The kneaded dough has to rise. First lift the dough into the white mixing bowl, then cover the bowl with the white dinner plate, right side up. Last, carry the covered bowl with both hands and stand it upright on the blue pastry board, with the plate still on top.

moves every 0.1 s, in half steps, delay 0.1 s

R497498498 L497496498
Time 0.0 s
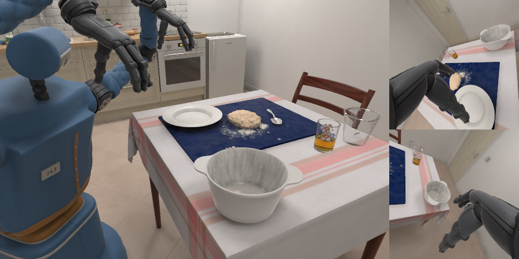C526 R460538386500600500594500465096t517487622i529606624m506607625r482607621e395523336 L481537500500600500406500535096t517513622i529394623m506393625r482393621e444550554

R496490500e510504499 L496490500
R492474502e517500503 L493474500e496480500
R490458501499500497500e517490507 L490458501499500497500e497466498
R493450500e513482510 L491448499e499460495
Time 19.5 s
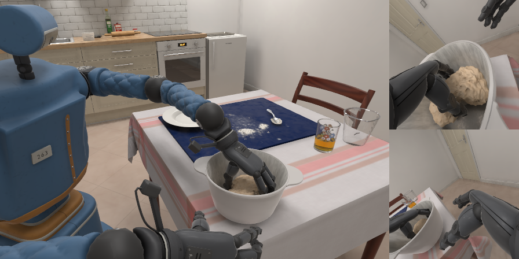C526 R512596338531546583591511460095t517491623i529603625m506603625r482603621e397585316 L530612380505600497414505551081t516502624i528405625m506405625r483405621e467565462

L496476502
L498458503
L497440505
L497420505
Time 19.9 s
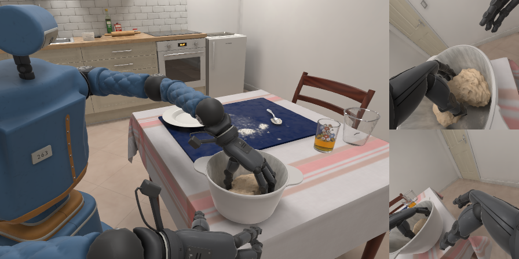C526 R512596338531546583591511460095t517491623i529603625m506603625r482603621e397585316 L531606380505600497414505551081t516502624i528405625m506405625r483405621e467561461

L495410509
L491410523499496502500
L487416541497490505500e506456529
L483434564492482509500e519462562
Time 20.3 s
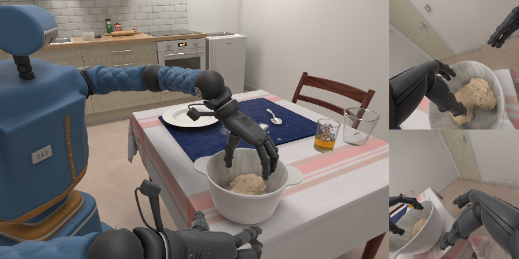C526 R512596338531545583591511460095t517491623i529603625m506603625r482603621e397585316 L530588382504600497413505549081t516502624i528405625m506405625r483405621e467552465

L480452581490476513500
L480468590489472515500
L478476594488470516500
L479482596487468518500
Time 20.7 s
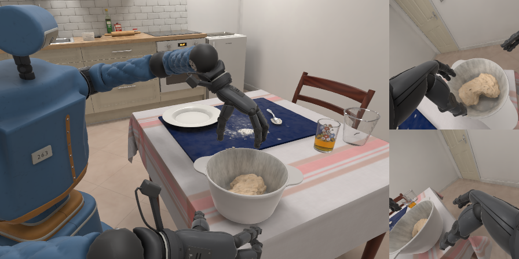C526 R512596338531546583591511460095t517491623i529603625m506603625r482603621e397585316 L525578399496599489405500532081t516502624i528405625m506405625r483405621e472548486

L479486596487468518500
L477490595487468518500e501502582
L476494597487468518500e497502581
L478494598488468516500
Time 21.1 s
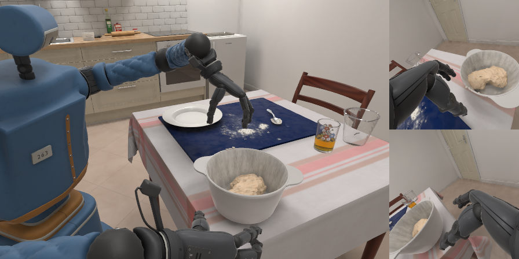C526 R512596338531546583591511460095t517491623i529603625m506603625r482603621e397584316 L520575422487596475401488506081t516502624i528405625m506405625r483405621e472548506

L479498596488468516500
L477498595487468518500
L476498597489468519500
L476500597490470517500
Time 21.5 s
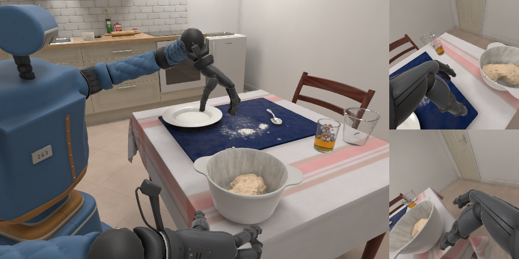C526 R512596338531546583591511460095t517491623i529603625m506603625r482603621e397585316 L515575440483592464404477486081t516502624i528405625m506405625r483405621e467551525

L477502595488470516500e469514572
L477502595488468516500e461510575
L475500594488468516500
L475502594488470516500
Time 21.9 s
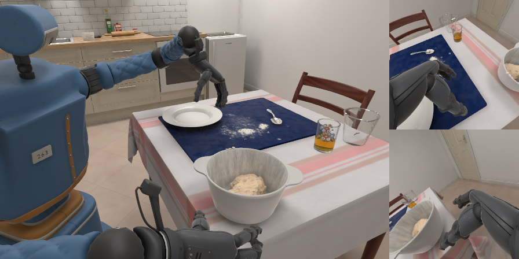C526 R512596338531546583591511460095t517491623i529603625m506603625r482603621e397584316 L510576463483585450415462464081t516502624i528405625m506405625r483405621e459554542

L475506594487470518500
L475504594488468516500
L475506594488468516500
L474506592488470516500
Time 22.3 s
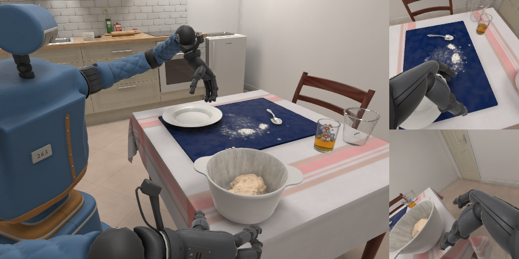C526 R512596338531546583591511460095t517491623i529603625m506603625r482603621e397584316 L505577481486578439429449451081t516502624i528405625m506405625r483405621e446558557

L474508592488470516500
L473508593488470516500
L473510593488468516500
L474512592488468516500
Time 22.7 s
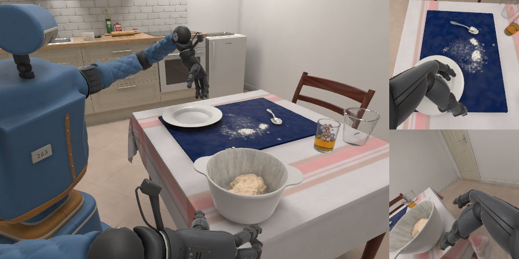C526 R512596338531546583591511460095t517491623i529603625m506603625r482603621e397584316 L500579502492570429449436442081t516502624i528405625m506405625r483405621e432562567

L474512592488468516500
L474514592488470516500e446514524
L474514592488470516500e454514519
L475516590488468516500e451512516
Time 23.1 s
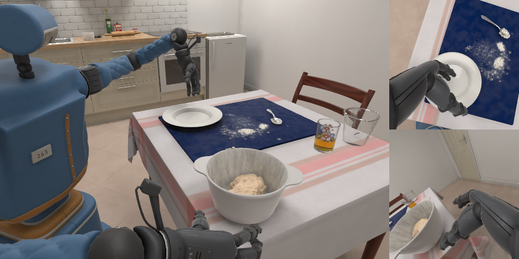C526 R512596338531546583591511460095t517491623i529603625m506603625r482603621e397585316 L495583522502563422472426439081t516502624i528405625m506405625r483405621e418565573

L474518589489468515500e455512513
L472524588488470516500
L476526585488470516500
L476530581489470515500
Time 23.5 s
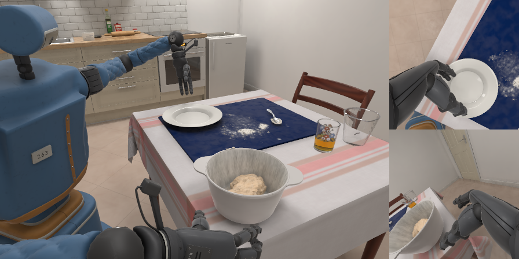C526 R512596338531546583591511460095t517491623i529603625m506603625r482603621e397585316 L490587542514556418496418443081t516502624i528405625m506405625r483405621e407567576

L477532572490472513500
L483526553494478510500
L489516531496486507500
L495506513498494503500
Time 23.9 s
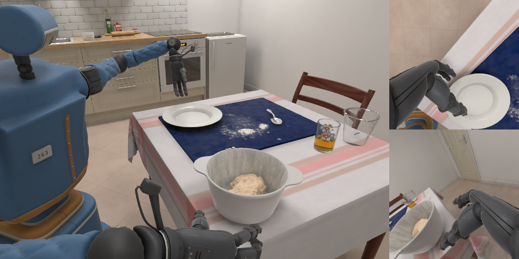C526 R512596338531546583591511460095t517491623i529603625m506603625r482603621e398585316 L487594556525552418515414450081t516502624i528405625m506405625r483405621e402568576

L496500502
hold
hold
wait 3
L499494495
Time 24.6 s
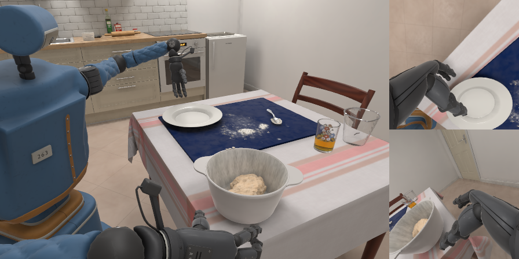C526 R512596338531546583591511460095t517491623i529603625m506603625r482603621e398585316 L486595557525552418515414451081t516502624i528405625m506405625r483405621e401568576

hold
hold
hold
L499500497t500496500i500504500m500504500r500504500
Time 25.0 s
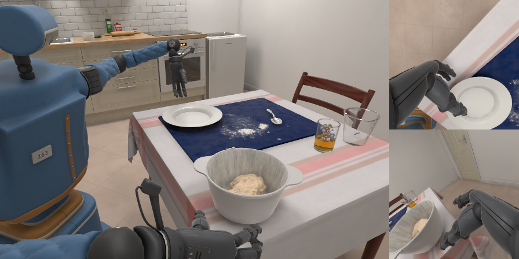C526 R512596338531546583591511460095t517491623i529603625m506603625r482603621e398585316 L487595556525552418515414451081t516502624i528405625m506405625r483405621e401568576

L499504497t500491500i499510500m500510500r501510500
L498510496t500490500i499511500m500512500r501511500
L498516496t500490500i499511500m500512500r501511500
L498518496t500490500i499511500m500512500r501512500
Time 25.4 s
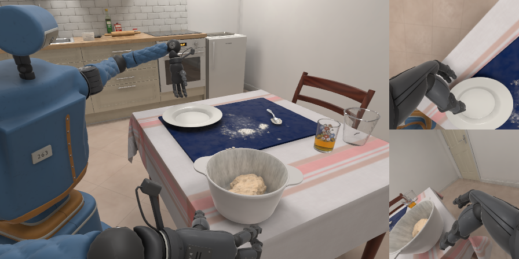C526 R512596338531546583591511460095t517491623i529603625m506603625r482603621e398585316 L487597555525552418515414451059t517492624i527417625m506417625r484416621e401568576

L498520496t500491500i499511500m500512500r501512500e500508500
L498520496t500491500i500505500m500506500r501507500
L498518496t500491500i499506500m500505500r500506500
L499518495t500497499i500504499m500503499
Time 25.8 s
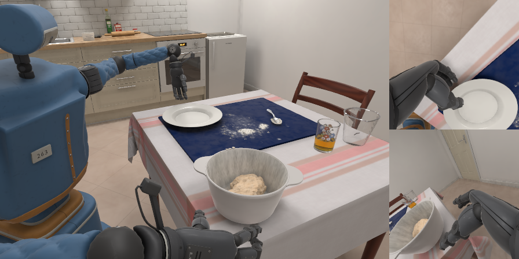C526 R512596338531546583591511460095t517491623i529603625m506603625r482603621e398584316 L487603555525552418515414451038t517481624i526427625m506427625r485427621e400569576

L499518495t501485496i499513497m500508498
L499518495t500497500i500501500m500501500
L500518493t501489498i500505499m500502499
L501518491t500504502i500495502m500497501
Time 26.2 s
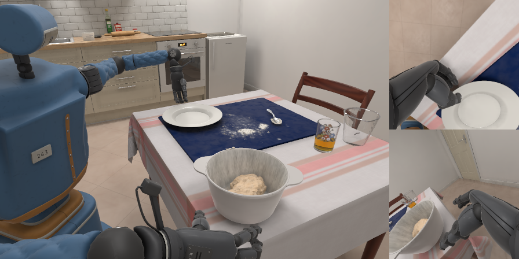C526 R512596338531546583591511460095t517491623i529603625m506603625r482603621e398584316 L487607554525552418515414451024t517473623i525433624m506432624r485430621e400569577

L502514489t500504501i500497501
L503510483
L505506475
L507500472
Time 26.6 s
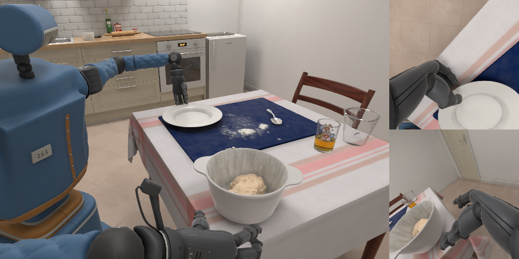C526 R512596338531546583591511460095t517491623i529603625m506603625r482603621e398584316 L488611550525552418515414451029t517476624i526430625m506430625r485430621e400569576

L506498474
L505496475
L504496477
L502496485
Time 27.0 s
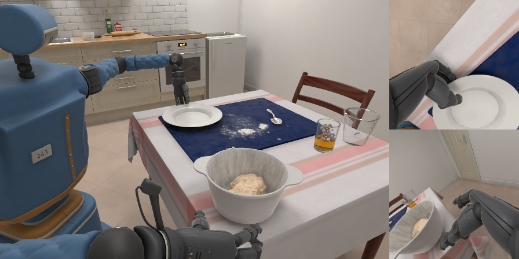C526 R512596338531546583591511460095t517491623i529603625m506603625r482603621e398584316 L490611545525552418515414451030t517476624i526430625m506430625r485430621e402568576

L499496490
L499496495
hold
hold
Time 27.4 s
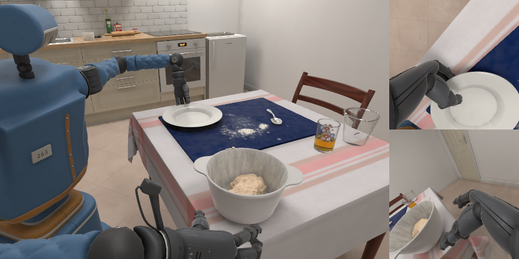C526 R512596338531546583591511460095t517491623i529603625m506603625r482603621e398584316 L490611543525552418515414451030t517476624i526430625m506430625r485430621e403568576

hold
L498496499t500494500i499506500m500505500r501506500
L499496497
Li499506500m500506500r500501500
Lt500496500i500500499m500499500
Lt500496500
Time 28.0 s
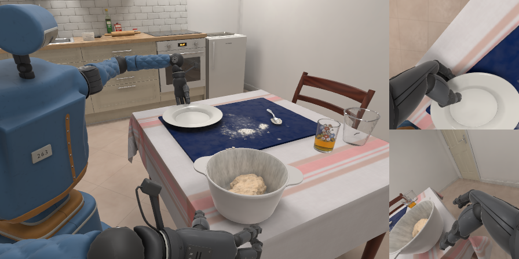C526 R512596338531546583591511460095t517491623i529603625m506603625r482603621e398584316 L491611543525552418515414451020t517471624i525435625m506434625r486433622e403568576

Lt500496500
Lt500496500
Lt500496500i500501500
Lt500496500i500501500
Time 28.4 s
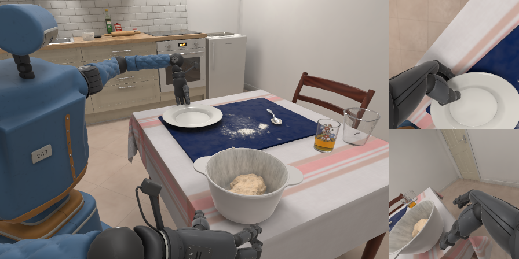C526 R512596338531546583591511460095t517491623i529603625m506603625r482603621e397584316 L491611543525552418515414451017t517465624i525432625m506431625r485431622e403568576

Lt500496500i500501500
Lt500496500
Lt500496500
Lt500496500
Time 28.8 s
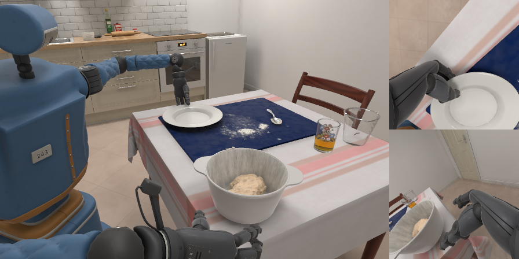C526 R512596338531546583591511460095t517491623i529603625m506603625r482603621e397584316 L491611543525552418515414451013t517461624i525432625m506431625r485431622e403568576

Lt500497498i500503499m500503499r500502499
Lt502485493i499511497m500506497r500504499
Lt504473485i499518494m500511496r500505498
Lt505469481i498522492m500512496r500506498
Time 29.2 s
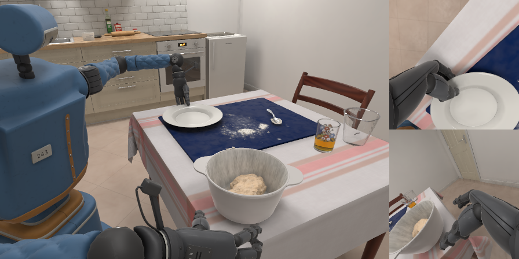C526 R512596338531546583591511460095t517491623i529603625m506603625r482603621e397584316 L491611543525552418515414451000t518452620i525436624m506435624r486434621e403568576

Lt504475484r500505499
Lt504477485r500504499
Lt505477485i498520492m500510496
Lt505476485r500504499
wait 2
L498492499496500500500
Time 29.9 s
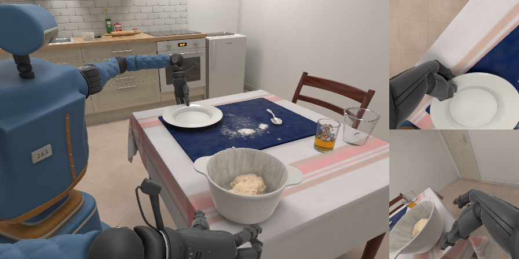C526 R512596338531546583591511460095t517491623i529603625m506603625r482603621e397584316 L491611543525551418515414451000t517448619i525437624m506436624r486435620e403568576

L497490501490500497500
L497486501484498495500e493512500
L496484502478498494500
L496480502471500490500
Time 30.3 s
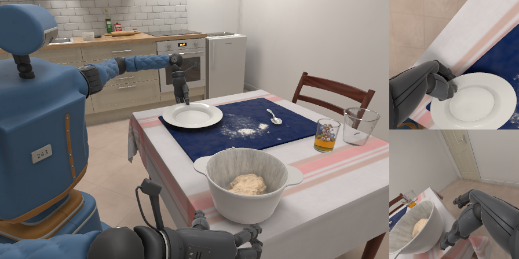C526 R512596338531546583591511460095t517491623i529603625m506603625r482603621e397584316 L491609543527541413513409461000t517449619i525437624m506436624r486436620e401570576

L496480502467500490500
L496480502465500489500
L497480501465500489500
L497482501465500489500
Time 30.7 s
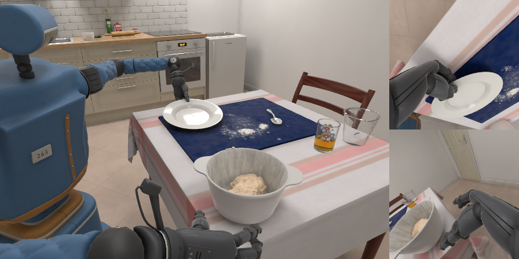C526 R512596338531546583591511460095t517491623i529603625m506603625r482603621e397584316 L490604543530515406505401485000t517450620i525437624m506436623r486437620e398573576

L497484501463500488500t506473483i498521491
L497486501463500488500
L498486499465500489500e503524499
Re505504503 L498482496465500489500t507470481i498519492m500512496r500501500e505528496
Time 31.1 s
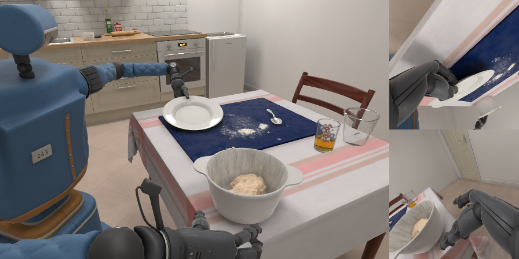C526 R512596339531546583591511460095t517491623i529603625m506603625r482603621e398585316 L490602544530488405497401511000t517453621i525438623m506434623r486438620e397577576

L498478492465500489500
L499466486469500489500
L502456476475500492500
L508440458481500496500
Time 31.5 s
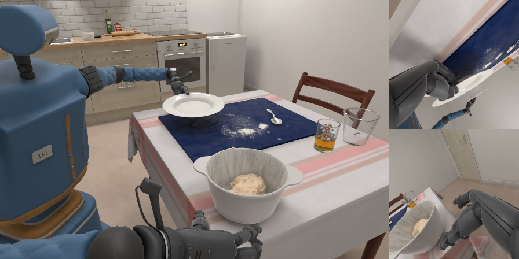C526 R512596338531546583591511460095t517491623i529603625m506603625r482603621e397585316 L491595541528468410490405531000t517453621i525438624m506434623r486438620e397581575

L510432443488502497500
L513432431
L515436423
L516444417t507469479
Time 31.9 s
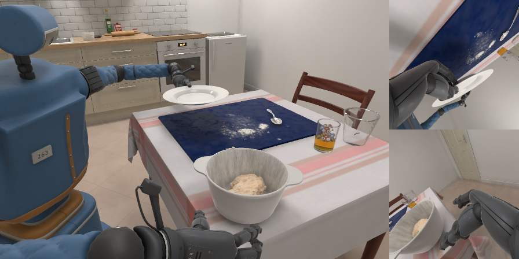C526 R512596338531546583591511460095t517491623i529603625m506603625r482603621e397585316 L495582527527464411490407534000t517453621i525438624m506434623r486438620e399578576

L518450413e532492498
L518458409e541490496
L519464407e544486496
L519472404
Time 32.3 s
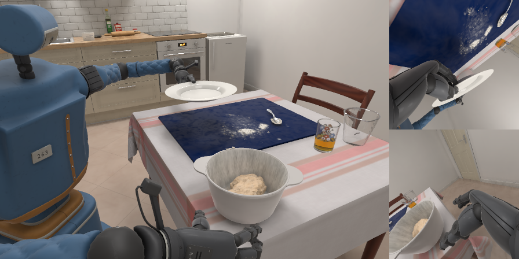C526 R512596338531546583591511460095t517491623i529603625m506603625r482603621e397585316 L499574507527464411490407534000t517453621i525438623m506435623r486438620e406575575

L520476405
L519478404495502497500
L520482403
L520486403
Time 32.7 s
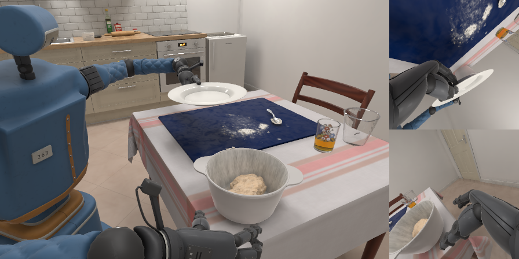C526 R512596338531546583591511460095t517491623i529603625m506603625r482603621e397585316 L505570483526464410490407535000t517453621i525438623m506435623r486438620e418570573

L521490404
L521494404
L521496404
L521500404e578470453
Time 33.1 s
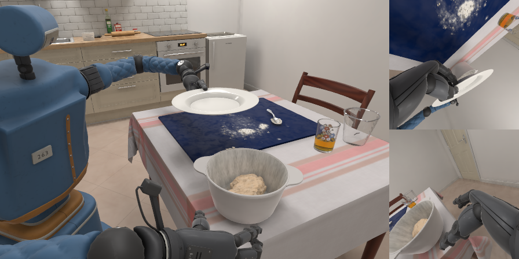C526 R512596338531546583591511460095t517491623i529603625m506603625r482603621e397585316 L510570465526464411490407535000t517453621i525438623m506435623r486438620e433564566

L521504404t508468479m500512497
L520508405497500498500e576488440
L521512408e574508437
L520514419e562516441
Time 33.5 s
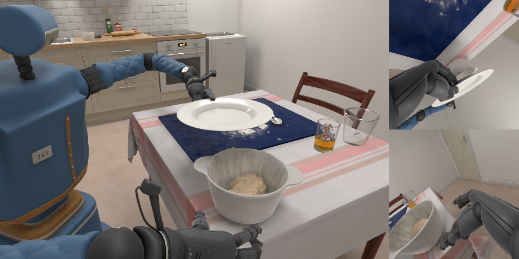C526 R512596338531546583591511460095t517491623i529603625m506603625r482603621e397585316 L515574441525464410491407535000t518453621i525438623m506435623r486438620e449561555

L514508432e548516449
L508506451e535516460
L506504469497500498500
L504498486
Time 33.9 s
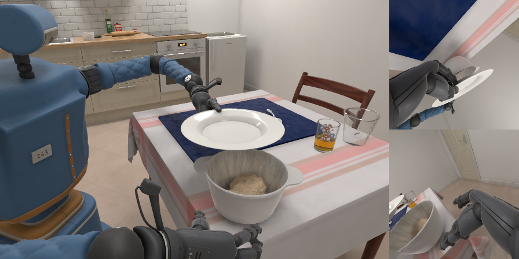C526 R512596338531546583591511460095t517491623i529603625m506603625r482603621e397584316 L518576432525464410490407535000t518453621i525438623m506435623r486438620e456562546

hold
L496492500494500499500
hold
hold
